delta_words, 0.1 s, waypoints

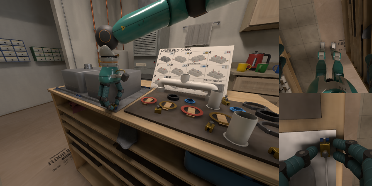R -107 173 347, -1 100 -1, -52 -1 -86, 24, tips 0 -21 144, 12 20 146, -12 20 146. L -309 -152 107, 0 100 0, 70 0 72, 126, tips 0 75 145, 12 -74 147, -12 -74 147. Base. Head -46 20. Camera 197, 0 34 94, 100 0 0

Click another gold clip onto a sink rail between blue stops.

R right 1 up 16 tipaway 0 open 3t500498501i500502500m500502500 L down 1 tipaway 0 B500500500 E502499
